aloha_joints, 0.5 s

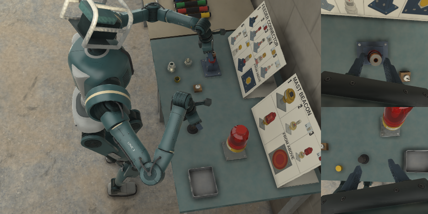R joints 56 62 -38 130 -105 102 43, 409 -256 205, 35 7 -94, 22 -98 1, 67. L joints 66 34 -60 87 -121 88 31, 580 179 106, 30 -8 -95, -23 -97 0, 47. Torso joints 416. Base. Camera 156 -1032 1564, 7 54 -84, 99 -13 -1
[1.144, 0.595, -1.047, 1.519, -2.105, 1.536, 0.536, 0.42, 0.979, 1.076, -0.657, 2.263, -1.824, 1.784, 0.750, 0.61, 0.416, 0.000, 0.000, 0.000]

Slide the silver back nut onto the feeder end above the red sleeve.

[1.128, 0.752, -0.986, 1.843, -2.053, 1.668, 0.761, 0.61, 0.979, 1.075, -0.658, 2.264, -1.825, 1.785, 0.751, 0.61, 0.416, 0.000, 0.000, 0.000]
